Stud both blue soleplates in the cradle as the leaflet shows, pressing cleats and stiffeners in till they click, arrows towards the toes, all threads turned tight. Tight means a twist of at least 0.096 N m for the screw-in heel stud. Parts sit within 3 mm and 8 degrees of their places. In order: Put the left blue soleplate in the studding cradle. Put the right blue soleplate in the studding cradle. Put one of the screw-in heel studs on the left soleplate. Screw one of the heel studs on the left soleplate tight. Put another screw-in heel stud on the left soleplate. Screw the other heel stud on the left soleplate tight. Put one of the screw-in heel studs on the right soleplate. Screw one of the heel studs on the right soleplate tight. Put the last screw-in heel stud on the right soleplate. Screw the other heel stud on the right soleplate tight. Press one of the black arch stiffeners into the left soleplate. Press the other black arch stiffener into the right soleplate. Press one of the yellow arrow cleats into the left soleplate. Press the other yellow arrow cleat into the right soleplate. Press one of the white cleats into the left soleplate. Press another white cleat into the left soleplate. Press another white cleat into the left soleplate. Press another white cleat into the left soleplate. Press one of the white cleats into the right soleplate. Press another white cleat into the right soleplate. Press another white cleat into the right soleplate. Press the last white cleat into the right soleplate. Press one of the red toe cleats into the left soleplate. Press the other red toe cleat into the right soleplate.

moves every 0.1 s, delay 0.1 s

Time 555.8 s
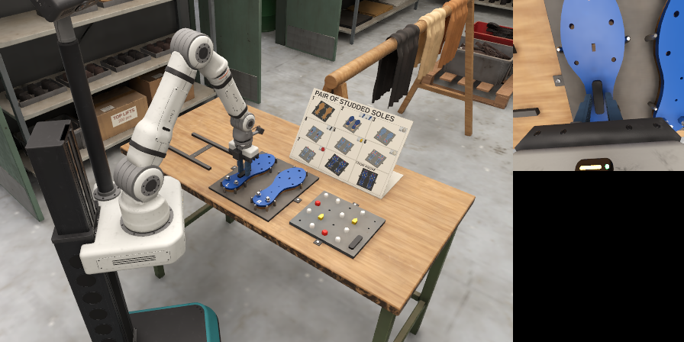C536 R489749587500600500575500434025e454611550

R511476490
R521476480
R535483467
R545493457
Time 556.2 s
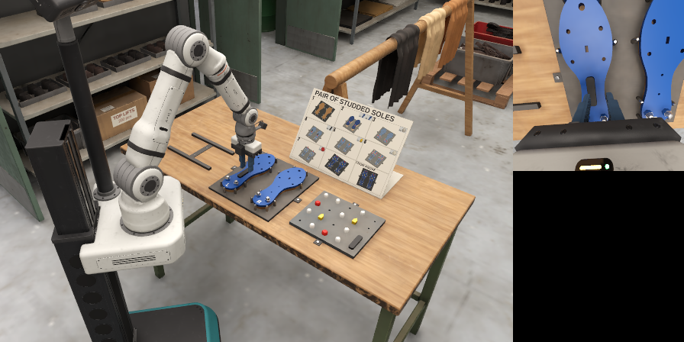C536 R495740581500600500575500434029e454607542

R551500452
R553502450
R554501449
R554502449
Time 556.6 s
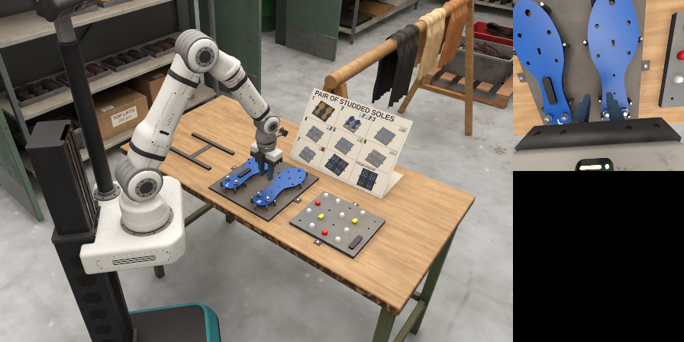C536 R514740562500600501575501434029e464609533

R554502449
R553502449
R553501449
R554502450
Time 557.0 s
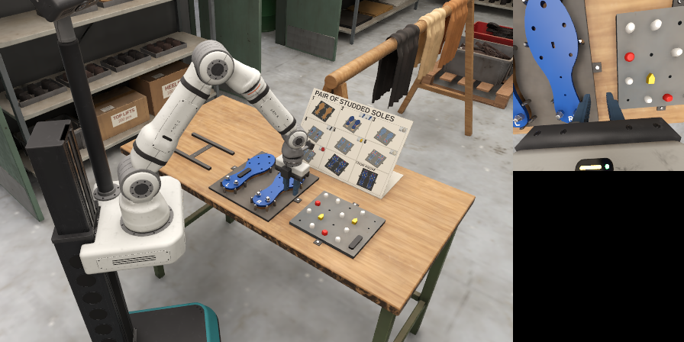C536 R533740544500600501575501434029e472612525

R554502450
R554502449
R553502449
R552502450
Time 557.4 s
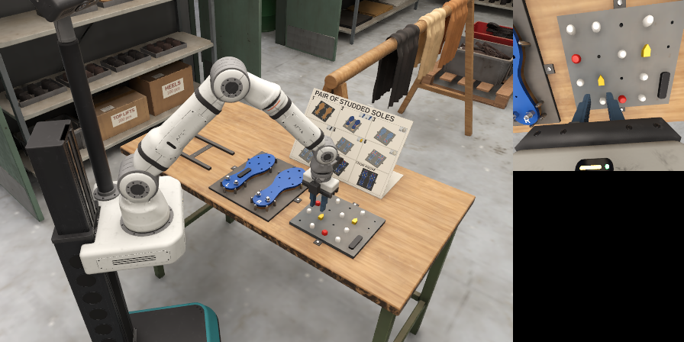C536 R554741524500600501575501434029e484620515

R549502454
R543504460
R533509469
R523513479
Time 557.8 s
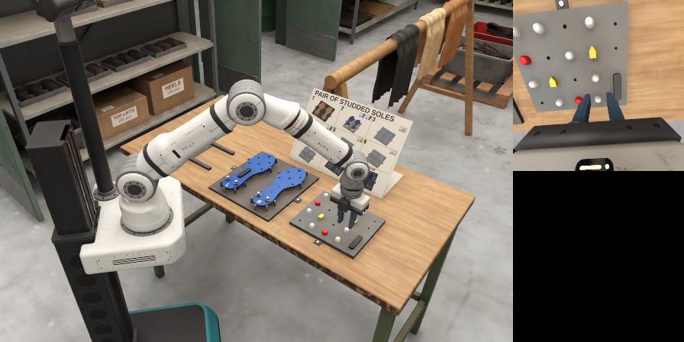C536 R575742503499600501575501434029e497635504

R512513489
R505510496
R501505499
hold
